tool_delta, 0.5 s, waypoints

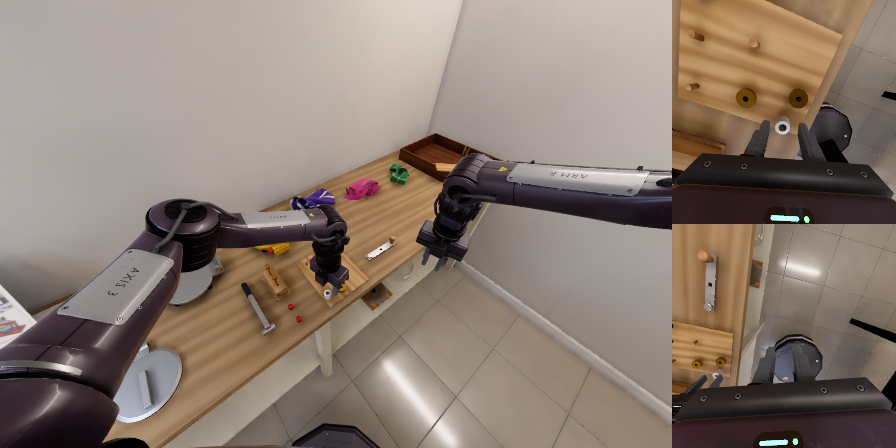R 259 534 382, 0 100 0, 83 0 -56, 24. L -21 677 394, 0 100 0, 79 0 -61, 40. Base. Head 4 45. Camera 734, 0 71 71, 100 0 0

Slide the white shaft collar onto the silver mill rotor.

R500500500 L504499501500500500500 B500500500
